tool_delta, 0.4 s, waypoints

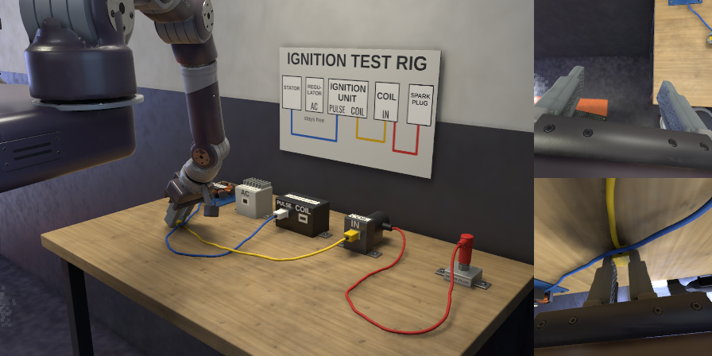R -215 416 1109, -43 81 40, -68 0 -74, 19. L -554 137 1117, 34 73 59, 65 28 -71, 94. Base. Camera 437, 0 28 96, 100 1 0

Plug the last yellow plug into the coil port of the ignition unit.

R503500499500500500511 L500500500500500500500
